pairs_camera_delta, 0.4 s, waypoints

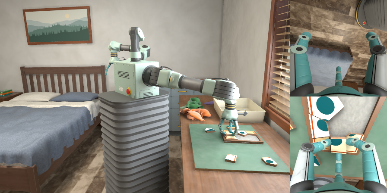R 502 214 1339, 4 97 25, -52 23 -82, 43, tips 0 -30 146, 26 14 146, -25 14 147. L -266 -203 1983, 3 97 23, 56 18 -81, 142, tips 0 82 147, 71 -41 147, -71 -41 147. Base. Camera 584, -3 -97 -23

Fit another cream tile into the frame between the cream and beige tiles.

R: position x=+0 y=-1 z=-1 rotation rx=+0.0 ry=+0.0 rz=-0.1 grip=+3 thumb thumb_x=+0 thumb_y=-2 thumb_z=+0 index index_x=+2 index_y=+1 index_z=+0 middle middle_x=-2 middle_y=+1 middle_z=+0 | L: position x=+0 y=+0 z=+0 rotation rx=+0.0 ry=+0.0 rz=-0.1 | base forward=+0 left=+0 turn_left=+0.0
